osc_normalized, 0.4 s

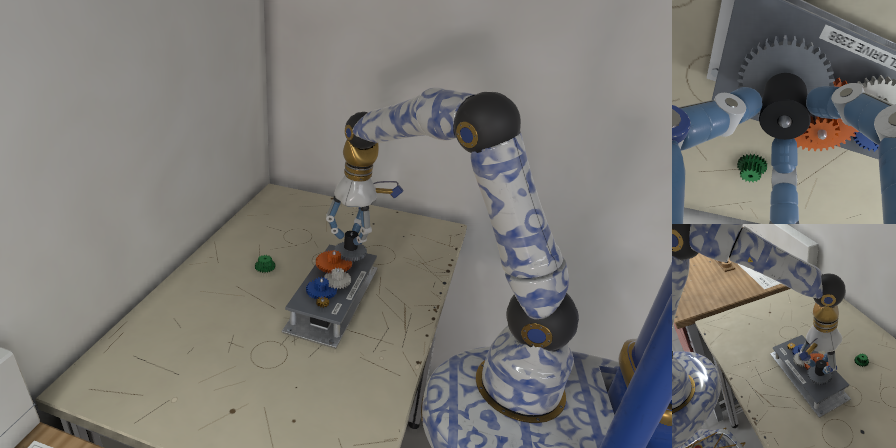R 427 -280 141, 5 -1 -100, 31 95 0, 32, tips 0 -24 147, 22 12 146, -20 12 147. Base. Camera 293 730 785, 14 -84 -52, -98 -19 4

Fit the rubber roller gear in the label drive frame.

[-0.144, 0.109, 0.277, 0.000, 0.000, 0.000, -0.01, 0.000, -0.125, 0.002, 0.113, 0.069, 0.003, -0.119, 0.066, 0.001, 0.000, 0.000, 0.000]
